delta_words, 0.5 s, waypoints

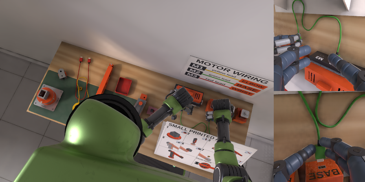R 415 1251 200, -20 98 -1, -94 -19 29, 9, tips 0 -14 145, 12 8 146, -12 15 147. L 249 1151 231, 51 85 -13, -79 53 30, 28, tips 0 23 145, 12 -22 147, -12 -22 147. Base. Camera 1285, -1 96 28, 100 1 0

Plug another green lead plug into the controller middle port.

R away 3 tipaway 0 close 9t500512495i500490496m500488495 L right 1 up 1 near 2 tipright 1 open 1t500500500i500500500m500500500 B500500500
